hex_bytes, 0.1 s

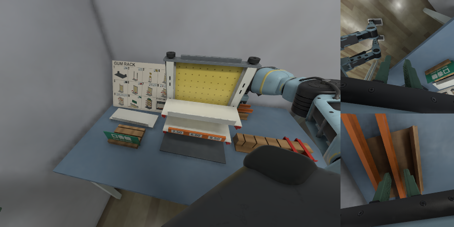R 412 479 558, -1 100 -3, -18 -4 -98, 28. L -336 279 9, 23 97 3, -27 3 96, 28. Base. Head -29 43. Camera 521, 0 69 73, 100 0 0

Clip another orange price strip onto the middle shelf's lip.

800800800800800800BFD800800800800800800BFD800800800800800
